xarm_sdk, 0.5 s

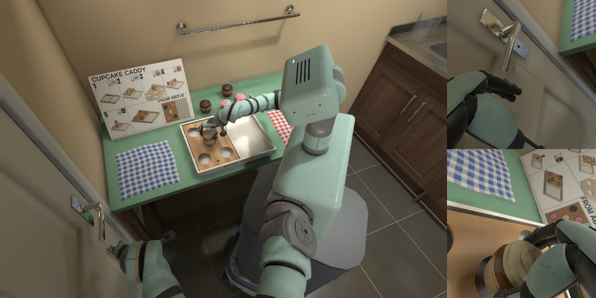R 458 -182 872, 0 0 -100, 100 1 0, 52, tips 12 6 105, 18 71 106, 4 71 105. L 390 404 1014, 0 0 -100, -100 0 0, 81, tips 13 10 103, 18 -89 104, 3 -90 105. Base. Camera 106 474 1717, 24 -57 -78, -91 -41 2
right.set_servo_cartesian([457.8, -181.7, 872.4, -179.9, -0.1, 90.5])
right.set_gripper_position(548)
right.move_thumb(12.2, 6.3, 104.7)
right.move_index(17.7, 70.9, 105.5)
right.move_middle(3.5, 70.9, 105.3)
left.set_servo_cartesian([389.5, 403.9, 1014.2, 179.9, -0.1, -90.1])
left.set_gripper_position(850)
left.move_thumb(12.7, 10.4, 103.3)
left.move_index(17.8, -89.1, 104.2)
left.move_middle(3.5, -89.6, 105.2)
base.move(0.0, 0.0, 0.0)

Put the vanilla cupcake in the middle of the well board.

right.set_servo_cartesian([458.2, -181.8, 845.2, -180.0, -0.1, 90.5])
right.set_gripper_position(580)
right.move_thumb(12.2, 5.3, 104.7)
right.move_index(17.7, 73.1, 105.5)
right.move_middle(3.5, 73.0, 105.3)
base.move(0.1, 0.0, 0.0)
